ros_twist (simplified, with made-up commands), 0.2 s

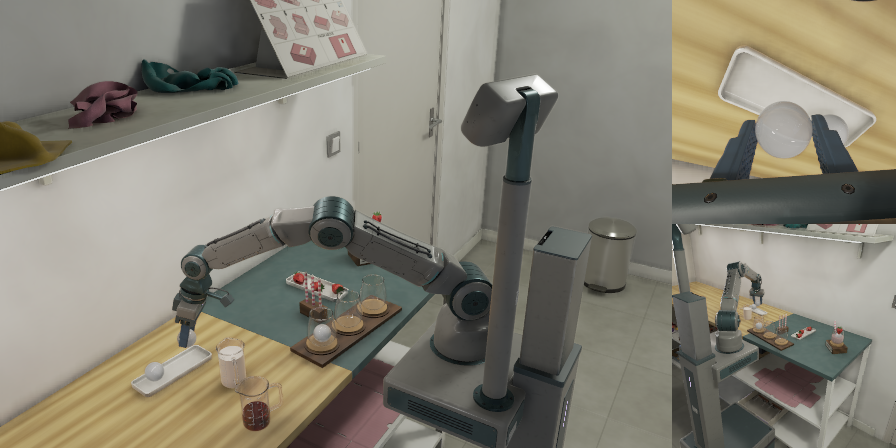R 665 362 100, 22 12 -97, -47 88 0, 47. Base. Camera -399 1248 1015, 51 -76 -42, -84 -55 -2

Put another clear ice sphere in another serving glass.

twist: {linear: {x: -0.085, y: -0.143, z: 0.167}, angular: {x: -0.04, y: 0.06, z: -0.21}}
gripper: {position: 0.043}
cmd_vel: {linear: {x: 0.000, y: 0.000}, angular: {z: 0.00}}
